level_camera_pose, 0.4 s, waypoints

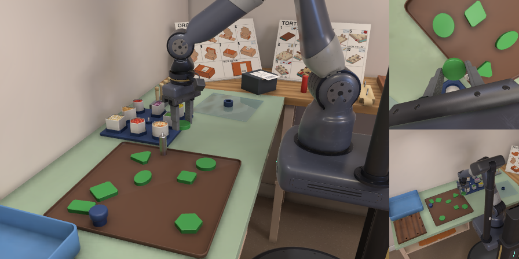R -35 420 912, 0 100 -1, -63 -1 -78, 45. Base. Camera 537, 0 44 90, 100 0 0
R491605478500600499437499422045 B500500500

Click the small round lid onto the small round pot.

R474605510500600499437499422032
